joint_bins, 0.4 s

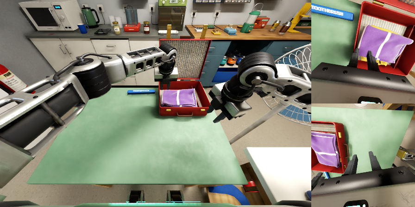R joints 61 61 -59 130 -103 100 138, 352 -227 192, 10 0 -100, -96 -28 -9, 34. L joints 82 -7 -88 44 -105 78 52, 575 -53 147, 19 -4 -98, -1 -100 4, 24. Torso joints 456. Base. Head 0 49. Camera 118 0 527, 66 0 -75, 0 -100 0

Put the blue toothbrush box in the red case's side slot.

128 128 128 128 128 128 128 79 130 141 127 150 123 129 155 128 128 128 128 128 128 128
